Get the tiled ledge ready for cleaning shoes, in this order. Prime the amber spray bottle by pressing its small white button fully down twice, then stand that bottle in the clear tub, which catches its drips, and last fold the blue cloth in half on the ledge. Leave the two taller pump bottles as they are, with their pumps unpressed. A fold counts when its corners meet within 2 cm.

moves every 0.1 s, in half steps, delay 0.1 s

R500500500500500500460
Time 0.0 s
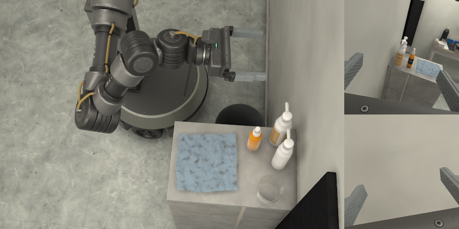C566 R539724383599514496497493400110e433757365 L556762505514513402401501486110e533795616

R502506501500500500460
R506516500501502502460
R515540500504504505460
R524564497507508509460
R531590498508510512467
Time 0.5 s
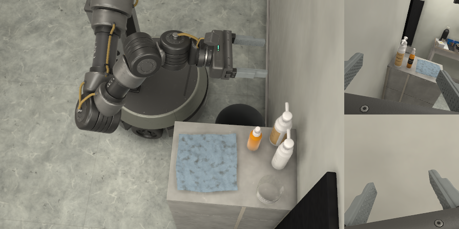C566 R540729383599516495495494400072e433758365 L556762505514513402401501486110e533795616

R530604496508512514500
R521614494509514516500
R513620494511516518500
R500622494509518518500
R492620494509518518500
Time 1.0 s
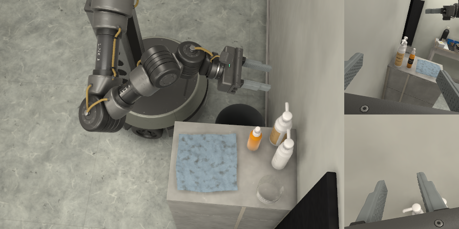C566 R546754382595529485485501401046e434767368 L556762505514513402401501486110e533795616

R483618492507518519500
R475618492508518521500
R466616491506520521500
R458614491506520523500
R454606492504520522500
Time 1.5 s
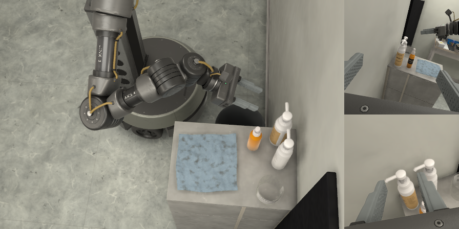C566 R541782380586544474469503405046e430780376 L556762505514513402401501486110e533795616

R452596492503518520500
R459578495502514516500
R470550498501510512500
R483526498
R494512500501502504500
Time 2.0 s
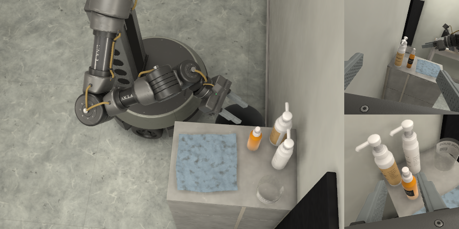C566 R531801378575556465458500409046e424788383 L555762505514513402401501486110e533795616

hold
hold
hold
R509502495500500500460
R520504490500500500460
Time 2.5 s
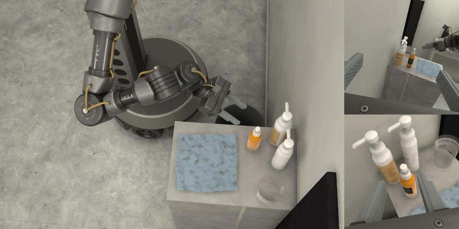C566 R531802378575557465458500409046e424787383 L556762505514513402401501486110e533795616

R533508483500500500460
R542510478500500500464
R547512475
R547514475
R540518479
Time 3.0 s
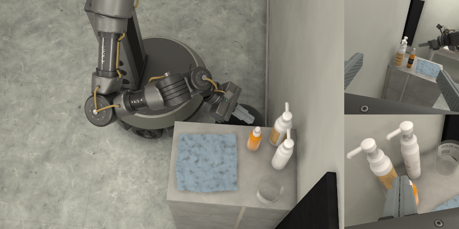C566 R540804374574557465458500409000e430791384 L556762505514513402401501486110e533795616

R529524484
R516530491
R505534496
R500538500
R498538501
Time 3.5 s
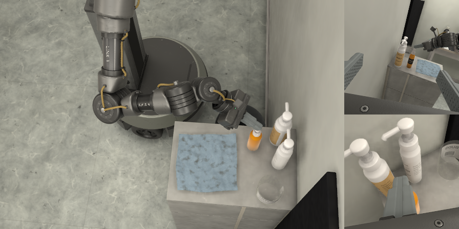C566 R545811371574557466458500409000e434798390 L556762505514513402401501486110e533795616

R498540501
R498544501
R499542498
hold
hold
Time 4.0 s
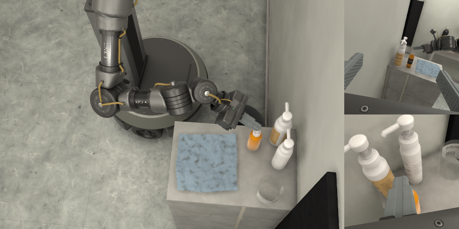C566 R545812371577553464458500409000e431802396 L555762506514512402401501486110e532795616

R501544498
hold
hold
R501536498
R501526498
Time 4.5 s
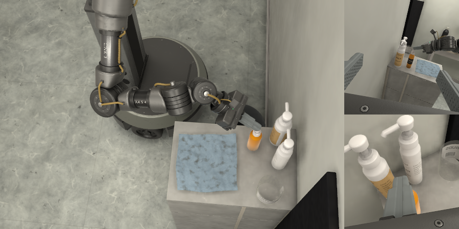C566 R545812371577553464458500409000e431803397 L555762506514512402401501486110e532795616

R501510498e515486479
R501492498
R501484498
R501484498
R502496499
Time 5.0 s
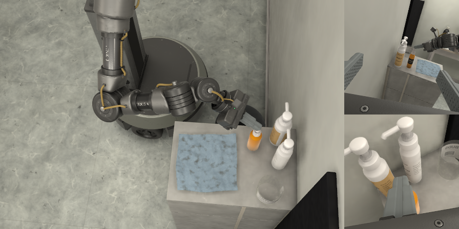C566 R545810371575556465458500409000e433800392 L556762505514513402401501486110e533795616

R501512502
R499530502500500500500
R500538500
R498544501
R498546501
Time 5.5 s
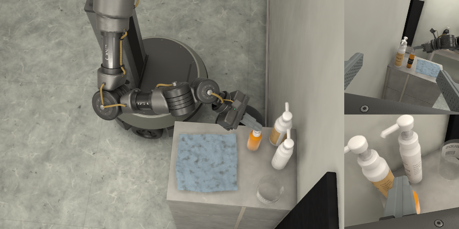C566 R545812371576555465458500409000e433801394 L555762505514513402401501486110e533795616

R499546498
hold
hold
R501548496
hold
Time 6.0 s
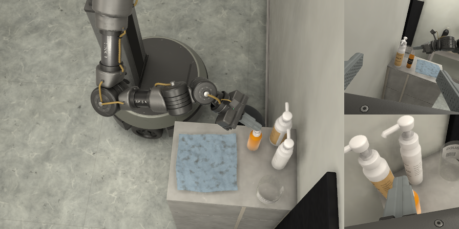C566 R545812371577552464458500409000e431804398 L555762506514512402401501486110e532795616

hold
R501534496
R501520496505500511540
R499496496505500511540
R492474500505500509540e515462450
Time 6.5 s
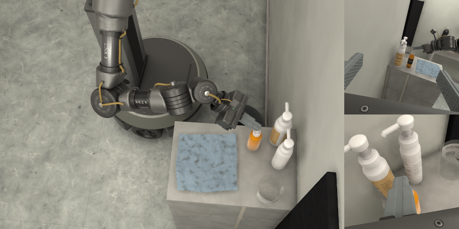C566 R545812371576554464458500409000e431803396 L555762506514513402401501486110e532795616

R468470513502500506540e493460458
R447472525501500502531e463468477
R442486531
R456490521
R478498510
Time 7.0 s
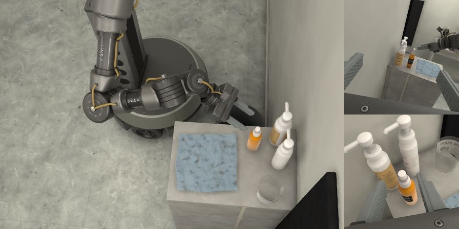C566 R536806375575556465458500409046e427796390 L555762505514513402401501486110e533795616

hold
hold
hold
R499500502
R502504499
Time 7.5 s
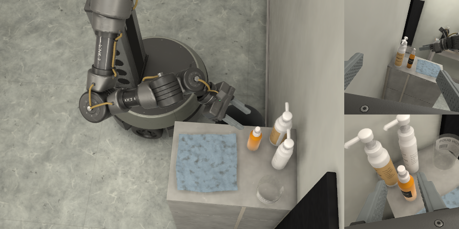C566 R534806376575556465458500409046e425795389 L556762505514513402401501486110e533795616

R507512496
R516524491
R524534489
R530542488
R531546485
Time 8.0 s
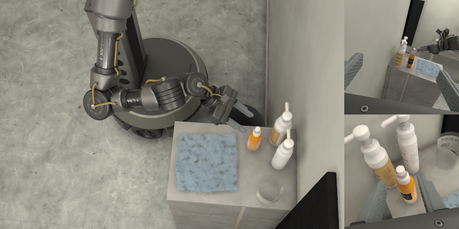C566 R537811374575557465458500409046e426799394 L556762505514513402401501486110e533795616

R531542485
R529536486
R526524489
R522518490
R515512494
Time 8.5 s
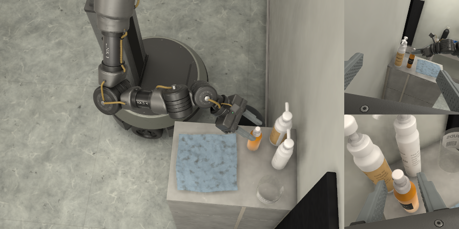C566 R544819371575557465458500409046e432807402 L556762505514513402401501486110e533795616

R507506496
hold
hold
R500500500500500500493
hold
R500500500500500500493
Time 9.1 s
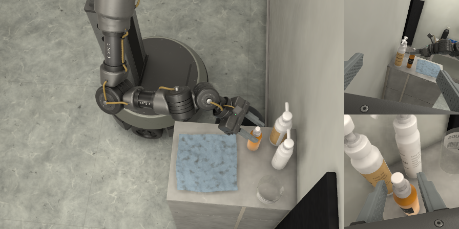C566 R546821370575557465458500409042e433808402 L556762505514513402401501486110e533795616

R498500501500500500493
R498500501500500500493
R500498500500500500493
R500498500500500500493
R500498500500500500493
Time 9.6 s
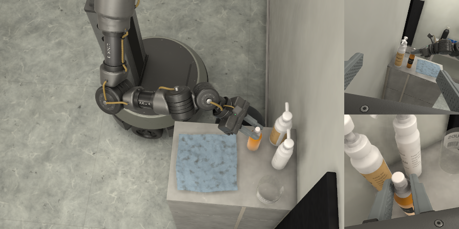C566 R546821370575557465458500409025e433808402 L556762505514513402401501486110e533795616

R500500500
hold
R500492500
R500482500e506496492
R500460500e512484476
R501438502e520468451
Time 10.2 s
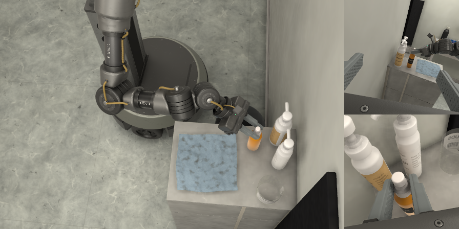C566 R546819370575557465458500409024e434807402 L556762505514513402401501486110e533795616

R500416500e527446426
R501406496e535426409
R504408476500502500500
R509420450500504500500
R514444422501508502500
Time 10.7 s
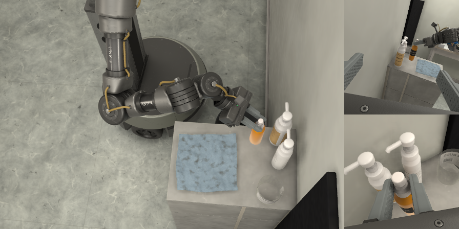C566 R546801369575556465457500410024e440795386 L556762505514513402401501486110e533795616

R518470400500512500500
R521488388500514500500
R522498384500512500500e524494496
R520498386500512500500e527490493
R517500398499512498500e527488493
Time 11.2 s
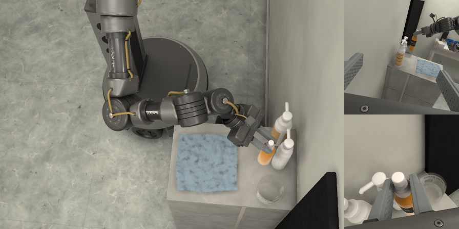C566 R551794346571557459450500413024e446785377 L556762505514513402401501486110e533795616

R514498417498510499500e522486490
R511498441498508499500
R505498465
R501500487500502500500
R499498498
